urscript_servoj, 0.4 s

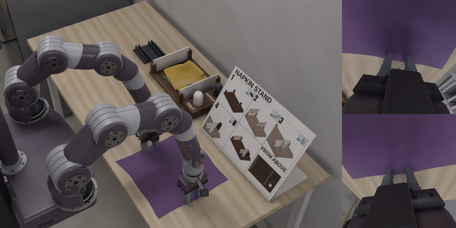R joints 3 50 38 76 -7 17 -89, 450 -220 14, 0 -4 -100, 100 4 -1, 37. L joints -20 47 45 68 -5 21 -63, 436 60 14, -1 4 -100, -100 -4 0, 37. Torso joints 789. Base. Camera -103 -980 1404, 36 59 -72, 85 -52 0
servoj([0.0593, 0.8643, 0.6649, 1.3258, -0.1288, 0.2890, -1.5499]) # right
rq_move(155) # right
servoj([-0.3474, 0.8266, 0.7809, 1.1816, -0.0882, 0.3695, -1.1021]) # left
rq_move(155) # left
set_torso([0.789])
set_base([0.000, 0.000, 0.0000])

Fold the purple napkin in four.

servoj([0.0556, 0.8711, 0.6664, 1.3202, -0.1385, 0.2859, -1.5358]) # right
rq_move(208) # right
servoj([-0.3450, 0.8441, 0.7735, 1.1684, -0.0924, 0.3830, -1.1005]) # left
rq_move(208) # left
